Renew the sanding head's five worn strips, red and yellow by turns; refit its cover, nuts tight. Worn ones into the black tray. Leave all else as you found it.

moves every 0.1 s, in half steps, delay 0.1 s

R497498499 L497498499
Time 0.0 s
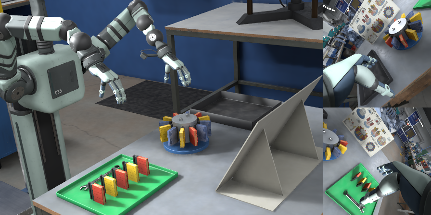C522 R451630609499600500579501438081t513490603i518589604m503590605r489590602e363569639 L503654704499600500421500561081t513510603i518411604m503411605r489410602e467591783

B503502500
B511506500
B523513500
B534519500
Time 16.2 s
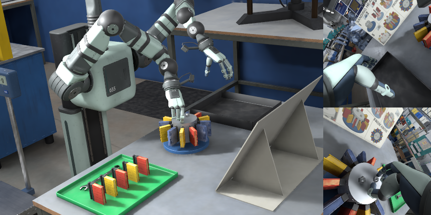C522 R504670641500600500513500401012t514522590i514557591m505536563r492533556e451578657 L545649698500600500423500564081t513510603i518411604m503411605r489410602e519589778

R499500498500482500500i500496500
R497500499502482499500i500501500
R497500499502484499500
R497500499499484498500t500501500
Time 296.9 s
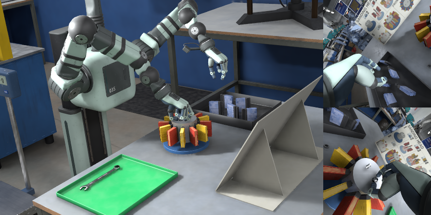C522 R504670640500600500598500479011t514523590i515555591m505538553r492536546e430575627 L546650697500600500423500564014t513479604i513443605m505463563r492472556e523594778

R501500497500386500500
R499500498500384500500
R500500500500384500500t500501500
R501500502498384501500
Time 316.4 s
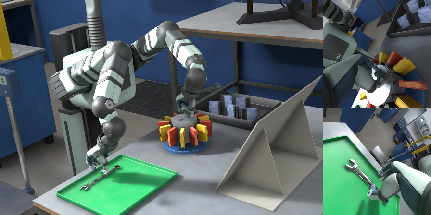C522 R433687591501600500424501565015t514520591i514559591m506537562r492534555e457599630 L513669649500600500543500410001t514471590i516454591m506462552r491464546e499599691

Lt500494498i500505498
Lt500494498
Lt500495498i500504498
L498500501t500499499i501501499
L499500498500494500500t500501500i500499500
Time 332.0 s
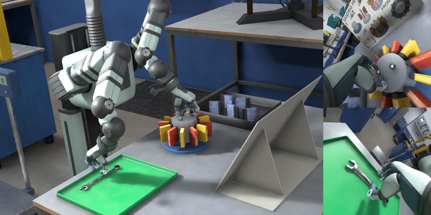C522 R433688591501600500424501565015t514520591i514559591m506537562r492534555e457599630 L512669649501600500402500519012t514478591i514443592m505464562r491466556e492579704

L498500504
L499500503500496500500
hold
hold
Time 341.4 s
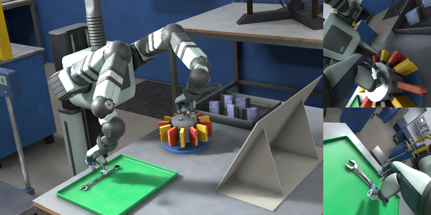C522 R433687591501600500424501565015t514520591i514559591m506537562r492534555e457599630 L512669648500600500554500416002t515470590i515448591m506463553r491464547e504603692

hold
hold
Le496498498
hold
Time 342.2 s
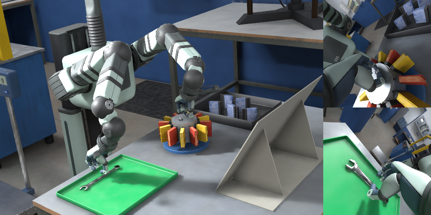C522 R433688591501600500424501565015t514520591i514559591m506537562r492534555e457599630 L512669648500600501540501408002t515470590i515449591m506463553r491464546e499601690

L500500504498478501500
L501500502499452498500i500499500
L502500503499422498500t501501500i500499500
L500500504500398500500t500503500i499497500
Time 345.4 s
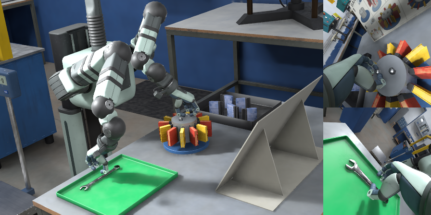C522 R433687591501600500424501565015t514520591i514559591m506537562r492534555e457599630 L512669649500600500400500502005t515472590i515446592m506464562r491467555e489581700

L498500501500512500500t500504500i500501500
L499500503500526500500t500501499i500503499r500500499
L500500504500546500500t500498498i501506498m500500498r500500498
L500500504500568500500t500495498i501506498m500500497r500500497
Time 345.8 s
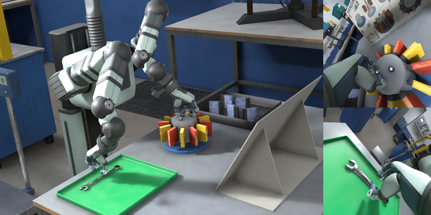C522 R433688591501600500424501565015t514520591i514559591m506537562r492534555e457599630 L511669648500600500402500518006t515474590i515447591m506464562r491467555e490580702

L500498504501590502500
L500498504501602502500t501496499i501506498m500500497r500500498
L500500504498606501500r500500498
L500500504498606501500i501506498m500500497r500500498
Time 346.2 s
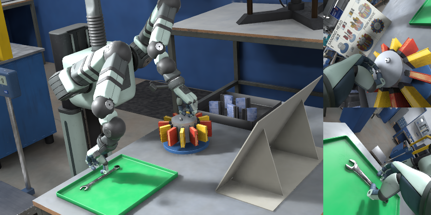C522 R433687591501600500424501565015t514520591i514559591m506537562r492534555e457599630 L512669649500600501434499575002t515471589i515449591m506464558r491467552e503576717

L500500504500606500500r500500498e587544577
L500500504500606500500t500496498m500500497r500499498
L500500504501608502500r500499498
L500500504501608502500m500500498
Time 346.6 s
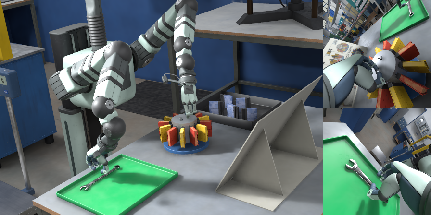C522 R433687591501600500424501565015t514520591i514559591m506537562r492534555e457599630 L512669648500600500506500600002t515471590i515449591m506463555r491466549e520584733

L500500504501606502500m500499498r500499498
L500500504501606502500
L500500504501608502500
L502500503501606502500
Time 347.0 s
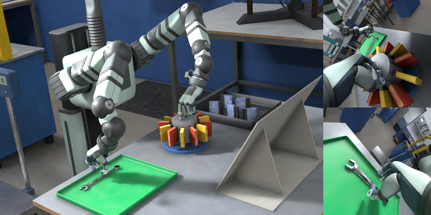C522 R433687591501600500424501565015t514520591i514559591m506537562r492534555e457599630 L512670648500600500576500565003t515471590i515449591m506463553r491465547e524590729

L502500503502606499500
L502500503502606499500
L502500503503606501500
L502500503503606501500
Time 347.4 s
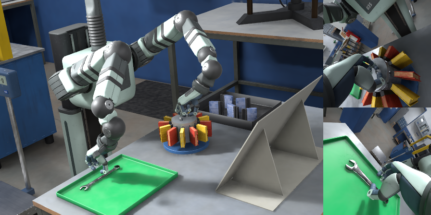C522 R433687591501600500424501565015t514520591i514559591m506537562r492534555e457599630 L512670648500600499600500492003t515471590i515449591m506462553r491465547e518595711

L500500504502606499500
L500500504502598499500
L502500503502584499500e447516451
L502498503500568500500t500495498i501507498r500499500
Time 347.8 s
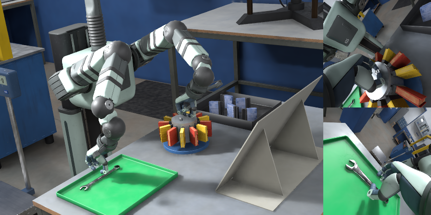C522 R433687591501600500424501565015t514520591i514559591m506537562r492534555e457599630 L512670648499600500568500426003t515471590i515449591m506462553r491465547e507600696

L502498503499550498500
L502500503501530497500
hold
L501500502502502499500
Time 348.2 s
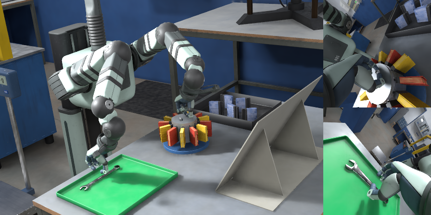C522 R433687591501600500424501565015t514520591i514559591m506537562r492534555e457599630 L512669648500600500541500409003t514471590i515450591m506462553r491464547e499600690

hold
Lt501495497
Lt501498499i501503499
L501500502499498498500t500501500i500501500
L502500503499484498500i500499500
L502500503500462500500t500501500
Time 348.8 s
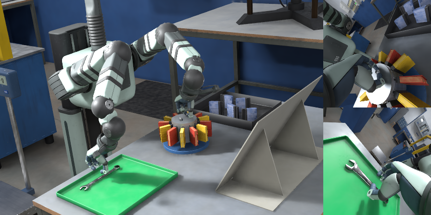C522 R433687591501600500424501565015t514520591i514559591m506537562r492534555e457599630 L512669648500600500541500409003t514472590i515449591m506462553r491464547e499600690

L502500503500432500500t500501500i500499500
L502500503500404500500t500502500i500498500
L502500503500388500500t500505500i499494500m500500501r500500501
L499500503500382500500t500505501i499494501m500501505r500501504
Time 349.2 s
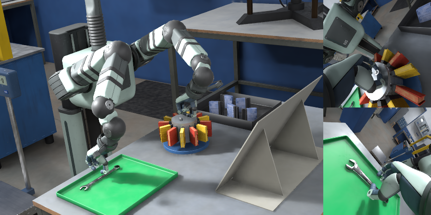C522 R433687591501600500424501565015t514520591i514559591m506537562r492534555e457599630 L512670648500600500578500437005t514473590i515448591m506462553r491464547e507599697

L499498503500382500500t500505501i498495501m500502506r500501504
L500498504500384500500i499496501m500501506r500501505
L500500504499384498500t501502500m500500505r500501504
L498500504499384498500r500501504
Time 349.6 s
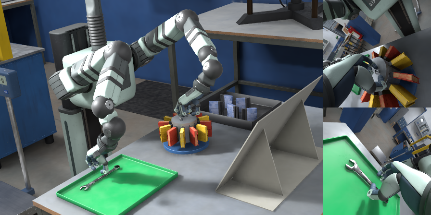C522 R433687591501600500424501565015t514520591i514559591m506537562r492534555e457599629 L513669649500600500598500520012t514478591i514442591m506464559r491465551e520593715

L498500504499384498500t501499500
L499500503499384498500t500496499i500503500r501500500
L498500501499382498500t500494498i501505499m500500498r500500497e491478534
L497500499500382500500t500494498i501506499m500500497
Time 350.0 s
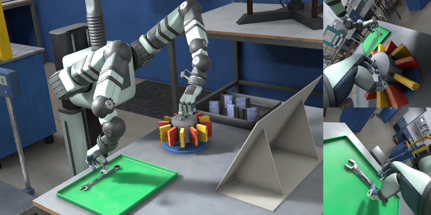C522 R433687592501600500424501565015t514520591i514559591m506537562r492534555e457599629 L512670649500600501548499588012t515478590i514442591m506464562r491466555e523587732

L498500501499386498500t500503501i500499501m499500501r500500502
L498498501499390498500e444464443
L498498501499390498500i499497502
L497498499499390498500
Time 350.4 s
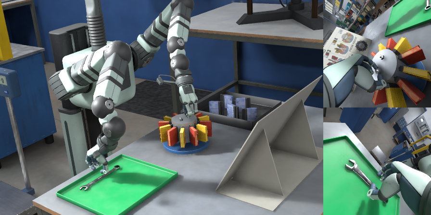C522 R433687591501600500424501565015t514520591i514559591m506537562r492534555e457599630 L512669649500600501466499594010t514476590i515444591m505464561r492466555e515580728

L498500497499386498500e411496398
L496500498499384498500i499498501
L497500499500394500500
L497500502500424500500
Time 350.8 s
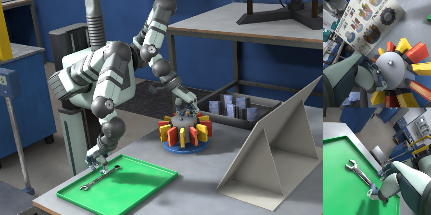C522 R433688591501600500424501565015t514520591i514559591m506537562r492534555e457599630 L512669649500600500408500538012t514478590i514443592m505464562r492466556e496578708

L497500502498456501500
L498502504500480500500
L499502503500494500500i500501500
hold
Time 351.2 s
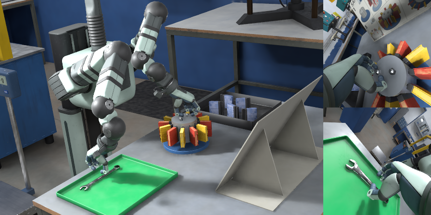C522 R433687591501600500424501565015t514520591i514559591m506537562r492534555e457599630 L512669648500600500400500500013t514478591i514442592m505464562r492466556e489582700

hold
L497500502t500497500i500503500
L497500502500502500500t500495500i501505500
L498500501500504500500i501505500
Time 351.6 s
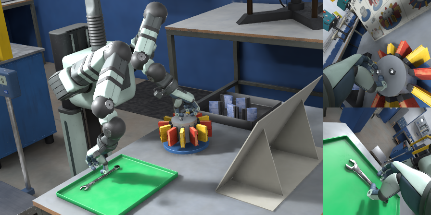C522 R433687591501600500424501565015t514520591i514559591m506537562r492534555e457599630 L511669648500600500400500500011t514477591i514444592m505464562r492466556e489582700

L498500501500504500500i501505500
L498500501500508500500i500500499
L499500503500516500500t500499500
L499500503500534500500t500498500
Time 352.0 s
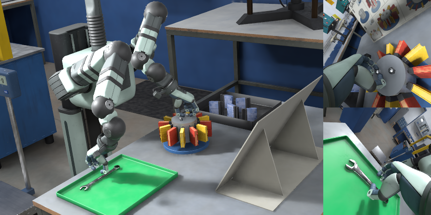C522 R433687591501600500424501565015t514520591i514559591m506537562r492534555e457599630 L511669648500600500400500505006t514473591i515447591m505464562r492466556e489581700

L500498504500554500500t500497500
L502498506501578502500t500497500
L502500506501596502500t500497500
L502500503498604501500t500502499e593502590
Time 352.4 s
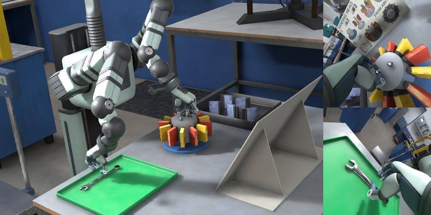C522 R433687591501600500424501565015t514520591i514559591m506537562r492534555e457599630 L511669648500600501413500550004t515471591i515445591m505464562r492466556e496578709

L502500503498606501500t500500499i500502500r500500499
L505500504501606502500t500497498i500505499m501500498r500500497
L502500503501608502500t501495498i501506498m501500497
L501500502498608501500r500500498
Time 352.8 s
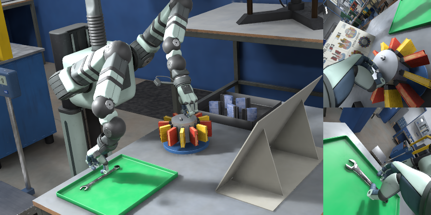C522 R433687591501600500424501565015t514520591i514559591m506537562r492534555e457599629 L512669649500600501474499596002t515470590i515447591m505464561r492466554e515580727

L501500502498608501500t500496498i501505498m500500497r500500498
L501500502501608502500r500500498
L501500502501606502500t500496498i501505498m500500497r500500498
L500500500500606500500r500500498
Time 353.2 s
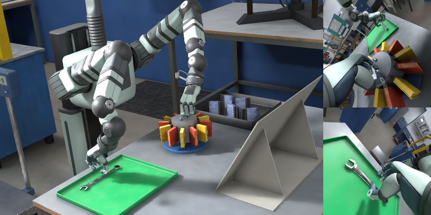C522 R433687591501600500424501565015t514520591i514559591m506537562r492534555e457599630 L512670649500600501551500586002t515470589i515447591m506464557r492466551e524588733

L500500500498606501500t501495498m500500497r500500498
L498500501500606500500r500500498
L498498501500606500500
L498500501501606502500i501506498m500499499r500499498
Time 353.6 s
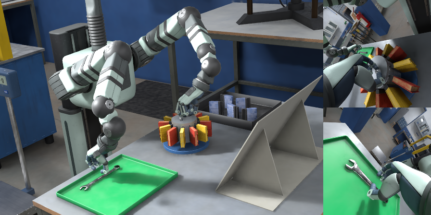C522 R433687591501600500424501565015t514520591i514559591m506537562r492534555e457599630 L513670648500600500597500524001t515469590i515447591m506464554r492466549e521592719

L497500502501606502500
L497500502500606500500
L497500502500604500500
L498500504500592500500e443520441
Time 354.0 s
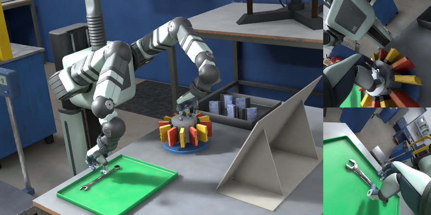C522 R433687591501600500424501565015t514520591i514559591m506537562r492534555e457599630 L512669648500600500585500448002t515470590i515448591m506463554r492465547e511598701

L498500504500578500500
L498500504500560500500
L499500506500542500500t500497499i500503499m500499499r500499499
L499500506499522498500t500498499i500502499m500499500r500499500
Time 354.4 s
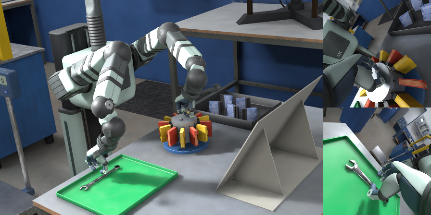C522 R433687591501600500424501565015t514520591i514559591m506537562r492534555e457599630 L512669648499600500546500411002t515470590i515448591m506463554r492465547e500600691

Lm500500501r500500501
L499500503500500500500m500501502r500501502
Lm500501502r500501502
hold
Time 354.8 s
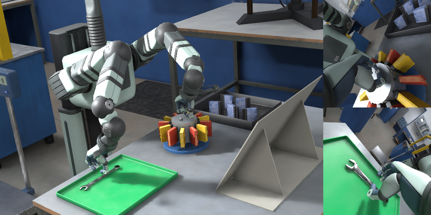C522 R433687591501600500424501565015t514520591i514559591m506537562r492534555e457599630 L512669648500600500541500409003t515470590i515448591m506463555r492465548e498600690

Lt500498500i500501500
Lt500499500
L498500504500496500500t500501500i500499500m500500499r500500499
L500500504500476500500
L500500504500452500500t500501500i500499500
L500500504500422500500t500501500i500498500
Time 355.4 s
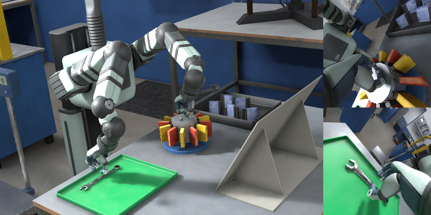C522 R433687591501600500424501565015t514520591i514559591m506537562r492534555e457599630 L512669648500600500548500412004t515471590i515447591m506463555r492465548e500600691

L502498503500398500500t500504500i499496500
L503498505500388500500t500505500i499495500
L502498506499384498500
L499498506499384498500t500503500m500500501r500500501
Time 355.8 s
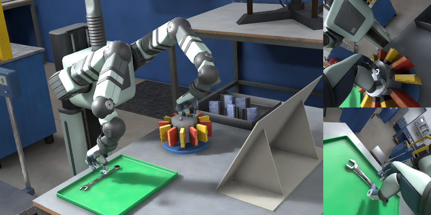C522 R433687591501600500424501565015t514520591i514559591m506537562r492534555e457599630 L512670648500600501593500463009t514475590i514444591m506463554r492465548e512598702

L499498503499386498500i500499501
L499498503497386499500t500500501i500500501
L499498503497384499500t500499500
L499500503500384500500
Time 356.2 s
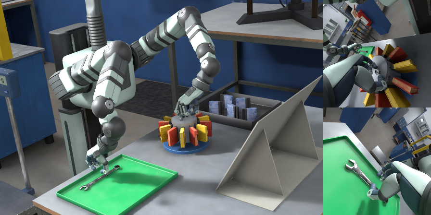C522 R433687591501600500424501565015t514520591i514559591m506537562r492534555e457599630 L512670649500600500589499546012t514477590i514443591m506463555r492465549e522592722

L498500501500386500500
L498500501499384498500e489476528
L498500501499384498500
L498500501499388498500
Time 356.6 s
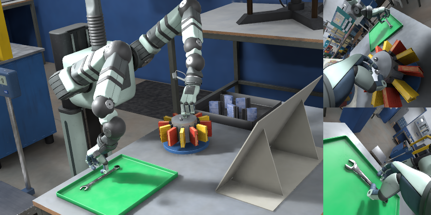C522 R433687592501600500424501565015t514520591i514559591m506537562r492534555e457599630 L512670649500600501522499597011t514476590i515443591m506463555r492465549e523586734

L497498499499396498500
L497498499499418498500
L497498499499444498500
L498500501499470498500
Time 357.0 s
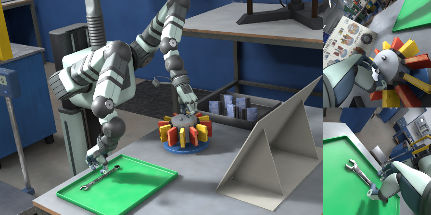C522 R433687591501600500424501565015t514520591i514559591m506537562r492534555e457599630 L512669649500600500451500587011t514476590i514443591m506463555r492465549e511578724

hold
hold
hold
hold
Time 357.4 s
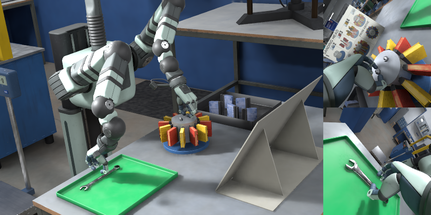C522 R433687591501600500424501565015t514520591i514559591m506537562r492534555e457599629 L512669649501600500440500580011t514476590i514443591m506463555r492465549e507577721

hold
Li500501500
hold
L498500501
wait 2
L501500502500506500500t500500501i500500501m500500507r500501506
L501500502500512500500t500497501i500504501
L501500502500514500500t500496501
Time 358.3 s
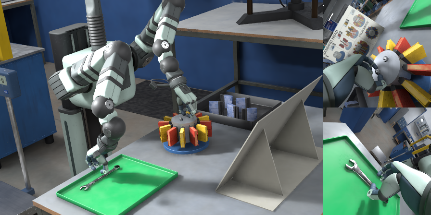C522 R433687591501600500424501565015t514520591i514559591m506537562r492534555e457599630 L512669649501600500441500581010t514476590i515444591m506463557r492466551e508577721

L499500503500514500500t500496500i500505500r500500502
L499500503501514502500i500505500
L499502503501518502500i500501500
L498502504500534500500t500502500
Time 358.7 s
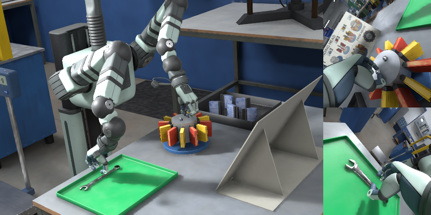C522 R433687591501600500424501565015t514520591i514559591m506537562r492534555e457599630 L512669649500600500450500587004t514472591i515449592m506463562r492466555e510578724

L498502504500556500500t500501499i500502499r500500499e549528540
L499502503501582502500t501498498i501505498m500500497r500500498
L499502503501604502500t501495497i501507497r500500497
L500502504498614501500
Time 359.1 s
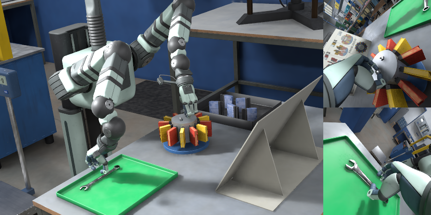C522 R433687591501600500424501565015t514520591i514559591m506537562r492534555e457599629 L512669648500600501487499599004t515473590i515449591m506463562r492466555e519583731

L500500504498616501500i501507498m500500497r500500498
L499500503500616500500r500500498
L501500502500616500500m500500497r500500498
L501502502501616502500m500500497r500500498
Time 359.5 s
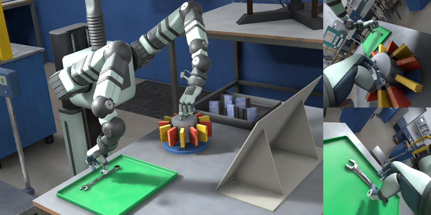C522 R433687591501600500424501565015t514520591i514559591m506537562r492534555e457599630 L512669648500600500566500575003t515472589i515450591m506463558r492466552e524590729

L501502502501612502500r500500498
L502502503500598500500m500500498r500500498
L502502503500582500500t498496498m500500498r500499498
L503502501500562500500
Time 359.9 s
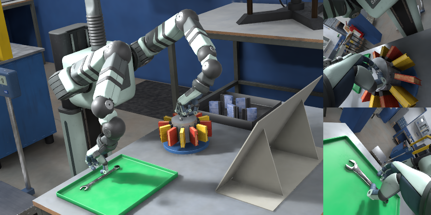C522 R433687591501600500424501565015t514520591i514559591m506537562r492534555e457599630 L512669648500600500600500505004t517472589i515449592m506463555r492466549e518594712

L501502502502544499500
L502502503502522499500
L502502503500508500500t499497500i501508496m500499499r500499499
hold
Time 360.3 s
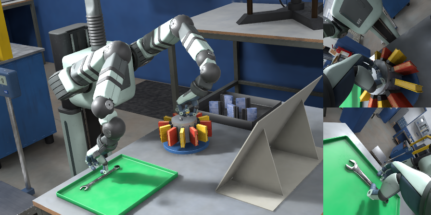C522 R433688591501600500424501565015t514520591i514559591m506537562r492534555e457599630 L512669648500600500596500471003t515471589i515449592m506463553r492465548e513597703

hold
R501504502 Lt500499500i501504498
R500512500 Lt500500499i500501500m500501501r500501501
R500522500 Lt501501499i500499500
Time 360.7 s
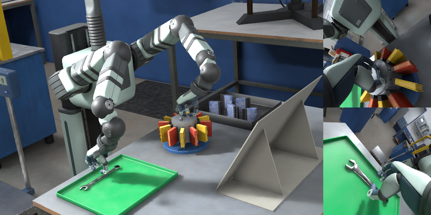C522 R433688591501600500424501565015t514520591i514559591m506537562r492534555e457599629 L512669648500600500595500469003t515471589i515449592m506462552r492464547e513597703

R498528501 L502498503
R498526501 L502484503t500502500i500499500
R498518501 L500460504500496500500i500499500
R499512503 L506426513500482500500t499506502i499495500
